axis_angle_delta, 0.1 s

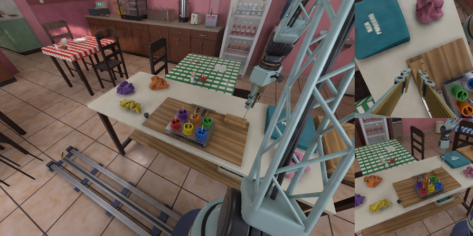R 490 -477 175, 0 0 -100, -18 98 0, 22. Base. Head -22 44. Camera 56 179 700, 66 -27 -70, -38 -93 0

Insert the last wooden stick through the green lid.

position: 0.0 0.0 -0.3; rotation: -0.85 0.07 -0.52 0.1
base: 0.0 0.0 0.0
head: 0.1 0.0
